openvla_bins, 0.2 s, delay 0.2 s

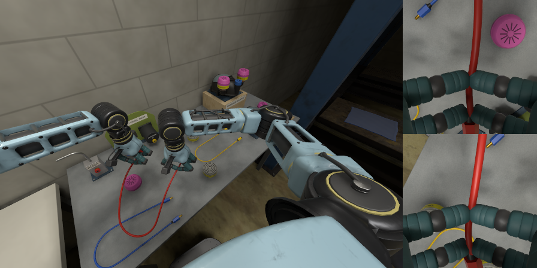R -81 126 518, 0 68 73, -97 -19 17, 0, tips 19 -6 108, 19 7 108, -19 8 109, -19 -8 109. L -248 104 526, -1 68 73, -98 -15 13, 0, tips 19 6 108, 19 -7 108, -19 -9 109, -19 8 109. Base. Camera 669, 0 -69 -73

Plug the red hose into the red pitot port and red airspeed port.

118 117 130 128 92 90 0 128 128 128 128 128 128 128 128 128 128 128 128 105 141 109 127 94 93 0 128 128 128 128 128 128 128 128 128 128 128 128 128 128 128
